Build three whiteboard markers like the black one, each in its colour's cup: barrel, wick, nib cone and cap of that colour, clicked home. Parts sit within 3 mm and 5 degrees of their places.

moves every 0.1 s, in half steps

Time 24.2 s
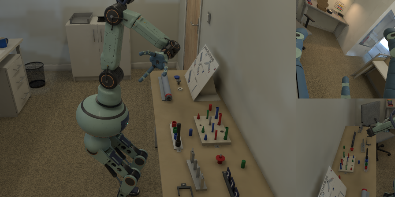C529 R499639564454507412411492546142t500418647i571541647m429541647e455593642

Rt500501500i499500500m501500500
R513508508503496497500t500512500i490494500m510494500
R533522523510488491500
R544532532519486475500t500511500i491495500m509495500
R547532535528488455500t500507499i491495499m509495499
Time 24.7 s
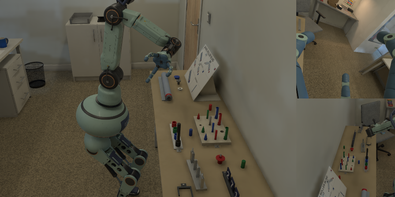C529 R506644569462522410408500538122t500431647i560535647m440535647e454592642

R543528530532494443500t500506500i491495500m509495500
R538524526535500438500t500505500i491495500m509495500
R535522522535504438500t500506500i490494500m510494500
R535522524535508438500t500507500i490494500m510494500
R535522524535512438500t500508500i490494500m510494500
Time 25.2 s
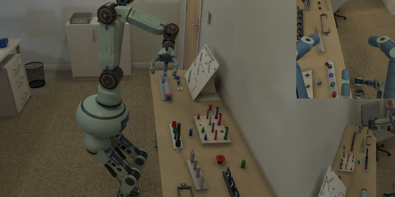C529 R518652577485564425421537548094t500441647i546526647m454526647e445592644

R535522522535514440500t500508500i490494500m510494500
R535524524533518441500t500508500i490494500m510494500
R535526524534522443500t500508500i490494500m510494500
R538528526535524445500t500508500i489494500m511494500
R538528526535526445500t500511500i489494500m511494500
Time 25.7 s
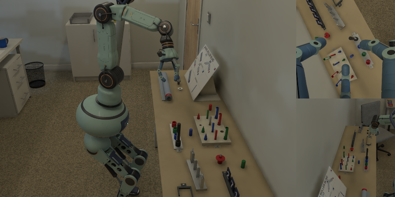C529 R528660585514585450459551576063t500453647i531518647m469518647e440592648

R538528526535528447500t500512500i490495500m510495500
R538530526536530448500t500512500i495497500m505497500
R538530526537532450500t500512500i497498500m503498500
R538532528539534452500t500502499i497498499m503498499
R539532529540536454500t500510497i485491494m515491494
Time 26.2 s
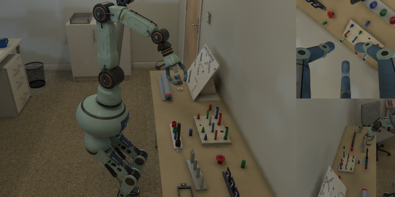C529 R540668592544585471508529595041t500467646i523513647m477513647e439592651

R539534529540538455500t500505500i499500500m501500500
R541534529539538458500t500512497i489493495m511493495
R541536531540540460500t500501502i507504503m493504503
R543536535540542462500t500499501i506503502
R545536536543544465500m492505503
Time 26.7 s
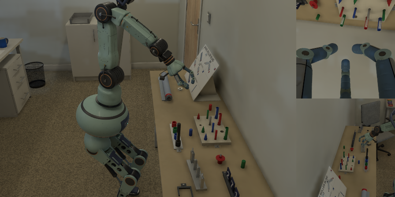C529 R552677601565573479548482586033t500474646i521512646m479512646e441592649

R542534533539540471500
R534528527531532478500
R528522522524526484500
R524518522519522488500
R523516520517522488500
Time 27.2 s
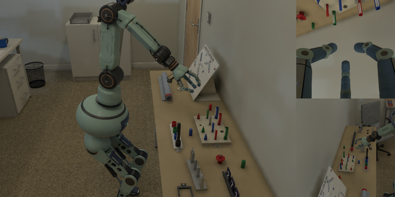C529 R560684607571567477564453561037t500473647i523513647m477514647e448592644

R523514520517522488500
R528518522520526489500
R533520523522530489500
R541526529527538485500
R549532535531550484500
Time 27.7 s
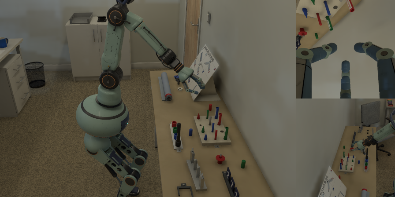C529 R570690613570564468571435527038t500473647i523513647m476514647e458593641

R553538540531556484500
R553538540529558486500
R552536538527562487500
R552534536525562488500
R550536537524562488500
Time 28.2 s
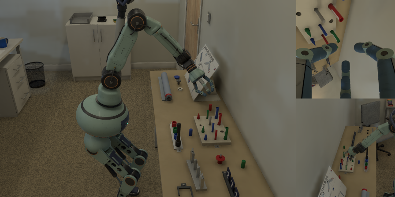C529 R583700623553567448561427469038t500473647i523513647m476514647e482601643

R549536535522564489500
R551540534520558489500
R553546535518552490500
R546546531513538494500
R533544523506520500500
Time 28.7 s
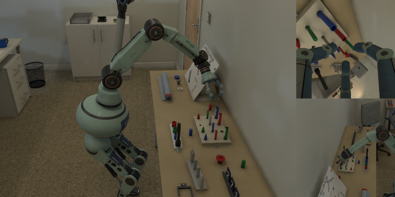C529 R596712632531573439533431435038t500473647i523513647m476514647e505616652

R519530513
R508512504
R500502500
hold
hold
R500502500
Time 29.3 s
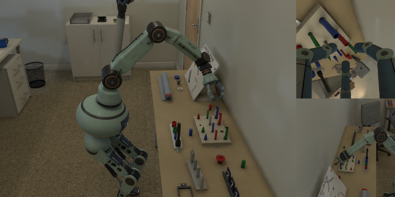C529 R597715633530573439533432435038t500473647i523513647m476514647e509620653

R502516499
R504534499
R506546498
R506550500
R506546498
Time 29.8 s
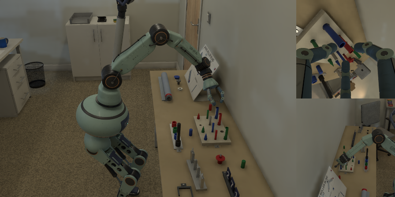C529 R598724633530573438533432435038t500473647i523513647m476514647e513625654

R504544499
R502538499
R501530497
R501518497
hold
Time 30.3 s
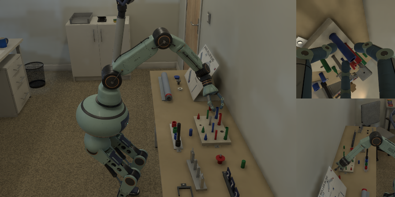C529 R599733632530573439533432435038t500473647i523513647m476514647e517630654

hold
Ri496498501m504497501
hold
Ri496498501
Ri496498501m504498501
Ri496498501m504498501
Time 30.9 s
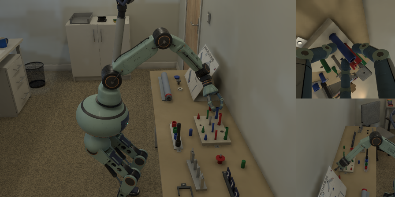C529 R599733632530573439533432435032t500473647i520511648m480511648e517630654

Ri496498501m504498501
Ri495497500m505497500
Ri494496499m506496499
Ri493496498m507496498
Ri492496497m508496497
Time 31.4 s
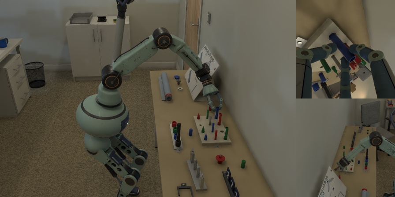C529 R599733632530573439533432435024t500473647i515508649m485507649e517630654

hold
Rm508498497
R500498500
R500480500
R497460499
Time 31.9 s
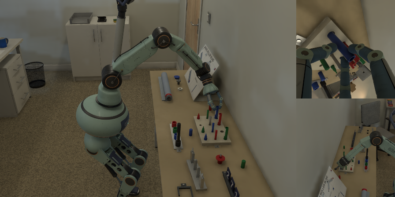C529 R599730632530573439533432435023t500473647i515506649m485507649e516629654

R484450488
R467450475
R444462457
R423480443
R415492437
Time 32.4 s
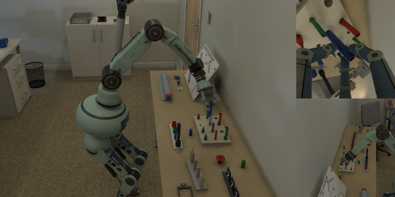C529 R585720621531573439533432435023t500473647i515506649m485507649e505616649

R414496435500502500500
R417496437
R414498435
R415498437
R414498435
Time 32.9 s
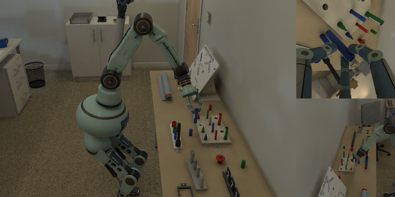C529 R561720604531573439532432434023t500473647i515506649m485507649e491605641

R414496435
R417496437
R419498438
R425500442
R437502453
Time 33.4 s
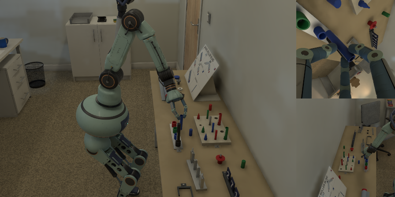C529 R539719587530573439532432434023t500473647i515506649m485507649e477599636

R456504468
R478504484
R494502494
hold
R500500500
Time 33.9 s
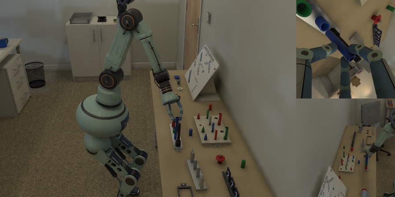C529 R535720584530573439532432434023t500473647i515506649m485507649e475598635

hold
hold
R503512501501500497500
R503526503503500497500
R503528501503500497500
R502522499
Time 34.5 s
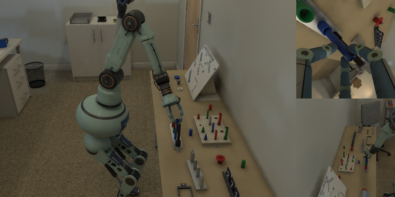C529 R535724584531574440531432433023t500473647i515506649m485507649e479600634

R500522500
R500526500
R500528500
R500526500
R500518500
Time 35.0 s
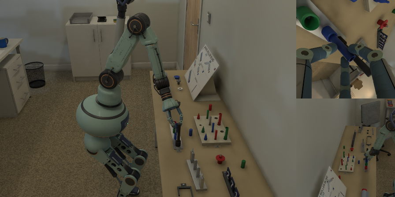C529 R535731584531574440531432433023t500473647i515506649m485507649e486603632

R500510500
R500506500
hold
hold
Ri494499498m506499498
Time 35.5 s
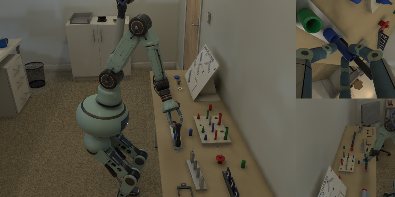C529 R535732584532573440530432433023t500473647i515506649m485507649e487604631

R500494500i498500499m502500499
R500472500t500499500i501501500m499501500
R502450499t500496500i503502500m497502500
R511440501t500494500i504503500m496503500
R525440500i511508498m489508498
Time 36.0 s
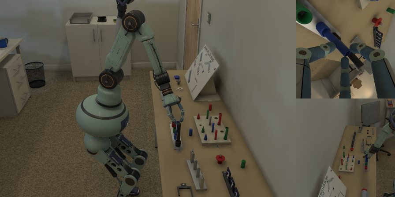C529 R537721584532574440530432433031t500469647i518508649m482509649e478600634

R561464499498500501500t500501500i508507498m492506498
R592492498496502501500t500505500i505505498m495504498
R606506497
R609508499497502499500i499500500
R604510498495502497500
